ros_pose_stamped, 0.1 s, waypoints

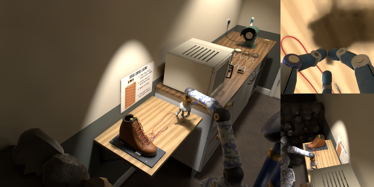R 516 -384 866, 12 -14 -98, -39 90 -18, 24, tips 0 -10 147, 8 5 146, -36 20 147. Base. Camera 121 1125 2038, 38 -75 -54, -87 -48 5
pose: {position: {x: 0.5164, y: -0.3838, z: 0.8658}, orientation: {x: -0.205, y: 0.974, z: -0.081, w: 0.044}}
gripper: {position: 0.0245}
thumb: {thumb_x: 0.0000, thumb_y: -0.0097, thumb_z: 0.1465}
index: {index_x: 0.0081, index_y: 0.0053, index_z: 0.1463}
middle: {middle_x: -0.0360, middle_y: 0.0204, middle_z: 0.1467}
base: {forward: 0.0000, left: 0.0000, turn_left: 0.000}

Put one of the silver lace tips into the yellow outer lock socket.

pose: {position: {x: 0.5502, y: -0.3188, z: 0.8684}, orientation: {x: -0.086, y: 0.992, z: -0.089, w: 0.017}}
gripper: {position: 0.0247}
index: {index_x: 0.0081, index_y: 0.0054, index_z: 0.1462}
middle: {middle_x: -0.0347, middle_y: 0.0203, middle_z: 0.1467}
base: {forward: -0.0001, left: 0.0003, turn_left: 0.000}
